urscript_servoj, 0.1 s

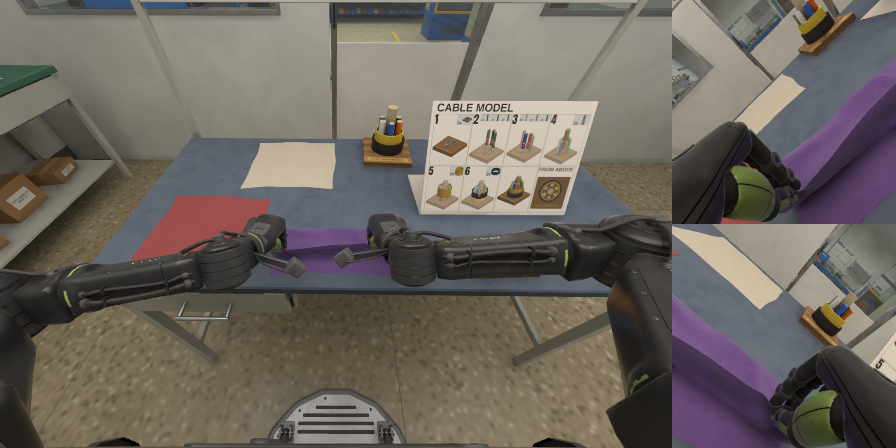R joints 77 39 -98 128 19 -84 92, 458 -91 850, 26 0 -96, 96 7 26, 0, tips 16 44 123, 22 54 125, 5 54 124, -13 49 121, -28 52 109. L joints 59 50 -80 131 14 -76 73, 458 133 848, 30 0 -95, -94 18 -29, 0, tips 14 -40 125, 22 -47 124, 5 -49 125, -13 -47 122, -28 -49 109. Torso joints 354. Base. Head 0 48. Camera 101 0 1321, 67 0 -74, 0 -100 0
servoj([1.3374, 0.6855, -1.7091, 2.2383, 0.3298, -1.4703, 1.6131]) # right
rq_move(255) # right
set_thumb([0.016, 0.044, 0.123]) # right
set_index([0.022, 0.054, 0.125]) # right
set_middle([0.005, 0.054, 0.124]) # right
set_ring([-0.013, 0.049, 0.121]) # right
set_little([-0.028, 0.052, 0.109]) # right
servoj([1.0302, 0.8795, -1.3949, 2.2946, 0.2397, -1.3275, 1.2811]) # left
rq_move(255) # left
set_thumb([0.014, -0.040, 0.125]) # left
set_index([0.022, -0.047, 0.124]) # left
set_middle([0.005, -0.049, 0.125]) # left
set_ring([-0.013, -0.047, 0.122]) # left
set_little([-0.028, -0.049, 0.109]) # left
set_torso([0.354])
set_base([0.000, 0.000, 0.0000])
set_head([0.0011, 0.8370])

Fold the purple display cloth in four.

servoj([1.2947, 0.6832, -1.7419, 2.2703, 0.2473, -1.5030, 1.6491]) # right
set_thumb([0.017, 0.061, 0.115]) # right
set_index([0.020, 0.042, 0.120]) # right
set_middle([0.004, 0.050, 0.123]) # right
servoj([0.9990, 0.8881, -1.4405, 2.3247, 0.1524, -1.3361, 1.3269]) # left
set_thumb([0.017, -0.066, 0.114]) # left
set_index([0.019, -0.035, 0.119]) # left
set_middle([0.005, -0.042, 0.122]) # left
set_ring([-0.013, -0.048, 0.122]) # left
set_little([-0.028, -0.050, 0.109]) # left
set_base([0.000, 0.000, 0.0001])
